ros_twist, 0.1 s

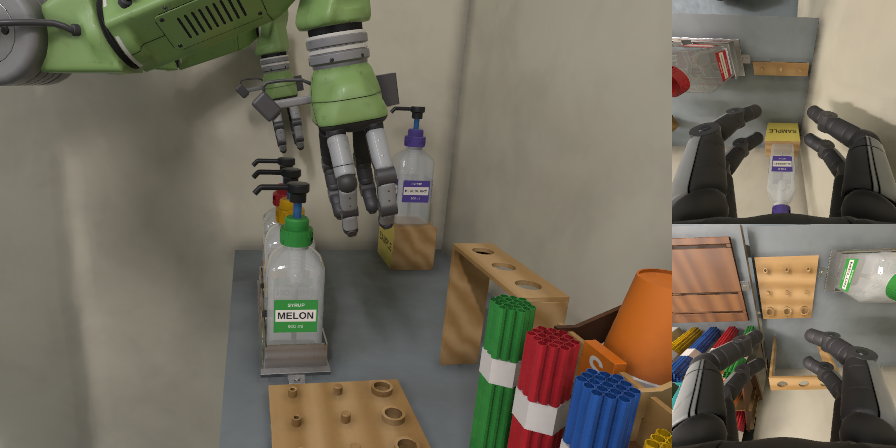R 460 -352 1025, 20 -5 -98, 23 97 0, 46, tips 18 -31 146, 18 31 146, -18 31 146, -18 -31 146. L 566 240 1023, 21 -5 -98, 22 97 0, 50, tips 19 33 146, 18 -33 147, -18 -33 147, -18 33 146. Base. Camera 231 -826 1156, 38 89 -27, 92 -38 5

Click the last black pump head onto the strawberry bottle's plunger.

finished: true
